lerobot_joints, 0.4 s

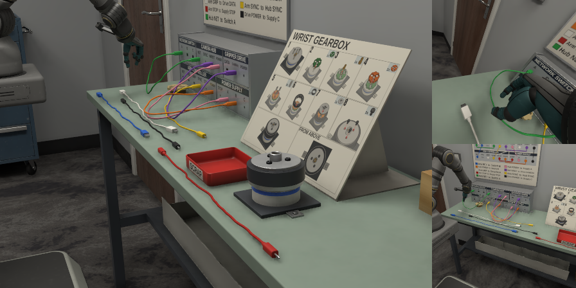R joints 27 28 28 118 66 20 -88, 487 100 910, -8 25 -96, 88 46 4, 14, tips 13 20 104, 13 58 105, 5 37 62. Torso joints 567. Base. Camera 22 -1840 1224, 35 89 -30, 93 -37 -4
{"j1.pos": 26.7, "j2.pos": 28.0, "j3.pos": 28.1, "j4.pos": 117.9, "j5.pos": 66.2, "j6.pos": 20.4, "j7.pos": -87.6, "grip.pos": 18, "thumb_x.pos": 13.2, "thumb_y.pos": 20.4, "thumb_z.pos": 104.4, "index_x.pos": 13.2, "index_y.pos": 58.3, "index_z.pos": 105.5, "middle_x.pos": 5.3, "middle_y.pos": 36.6, "middle_z.pos": 62.0, "t1.pos": 567.0, "forward.pos": 0.0, "left.pos": 0.0, "turn_left.pos": 0.0}

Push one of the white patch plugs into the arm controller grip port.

{"j1.pos": 37.3, "j2.pos": 34.4, "j3.pos": 35.7, "j4.pos": 125.3, "j5.pos": 105.9, "j6.pos": 16.8, "j7.pos": -117.6, "grip.pos": 18, "thumb_x.pos": 13.2, "thumb_y.pos": 20.2, "thumb_z.pos": 104.3, "index_x.pos": 13.1, "index_y.pos": 58.8, "index_z.pos": 105.5, "middle_x.pos": 5.3, "middle_y.pos": 36.7, "middle_z.pos": 62.2, "t1.pos": 566.5, "forward.pos": 0.0, "left.pos": 0.1, "turn_left.pos": 0.0}
